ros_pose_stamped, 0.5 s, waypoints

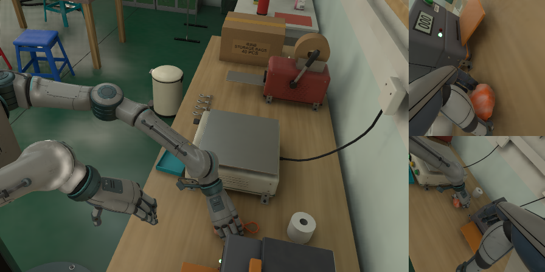R 500 -119 267, 0 0 -100, 94 34 0, 93, tips 15 -10 122, 21 103 119, 4 105 123, -13 105 119, -28 101 98. L 736 46 19, 36 19 -91, -28 96 9, 75, tips 15 -3 122, 21 -93 122, 4 -93 123, -12 -93 119, -28 -93 103. Camera 661 -522 845, -1 77 -64, 100 7 6
right_pose: {position: {x: 0.4999, y: -0.1191, z: 0.2670}, orientation: {x: -0.575, y: -0.818, z: -0.001, w: 0.000}}
right_gripper: {position: 0.0931}
right_thumb: {thumb_x: 0.0148, thumb_y: -0.0097, thumb_z: 0.1220}
right_index: {index_x: 0.0213, index_y: 0.1034, index_z: 0.1191}
right_middle: {middle_x: 0.0039, middle_y: 0.1051, middle_z: 0.1229}
right_ring: {ring_x: -0.0126, ring_y: 0.1054, ring_z: 0.1195}
right_little: {little_x: -0.0284, little_y: 0.1015, little_z: 0.0984}
left_pose: {position: {x: 0.7357, y: 0.0460, z: 0.0190}, orientation: {x: -0.129, y: 0.969, z: 0.075, w: 0.195}}
left_gripper: {position: 0.0750}
left_thumb: {thumb_x: 0.0147, thumb_y: -0.0026, thumb_z: 0.1221}
left_index: {index_x: 0.0212, index_y: -0.0927, index_z: 0.1220}
left_middle: {middle_x: 0.0041, middle_y: -0.0925, middle_z: 0.1228}
left_ring: {ring_x: -0.0125, ring_y: -0.0931, ring_z: 0.1195}
left_little: {little_x: -0.0282, little_y: -0.0926, little_z: 0.1029}

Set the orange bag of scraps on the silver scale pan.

right_pose: {position: {x: 0.5000, y: -0.1193, z: 0.2669}, orientation: {x: -0.575, y: -0.818, z: 0.000, w: 0.000}}
left_pose: {position: {x: 0.7359, y: 0.0455, z: 0.0184}, orientation: {x: -0.129, y: 0.969, z: 0.074, w: 0.195}}
left_gripper: {position: 0.0466}
left_thumb: {thumb_x: 0.0161, thumb_y: -0.0220, thumb_z: 0.1211}
left_index: {index_x: 0.0209, index_y: -0.0797, index_z: 0.1235}
left_middle: {middle_x: 0.0041, middle_y: -0.0853, middle_z: 0.1229}
left_ring: {ring_x: -0.0125, ring_y: -0.0903, ring_z: 0.1195}
left_little: {little_x: -0.0282, little_y: -0.0909, little_z: 0.1039}
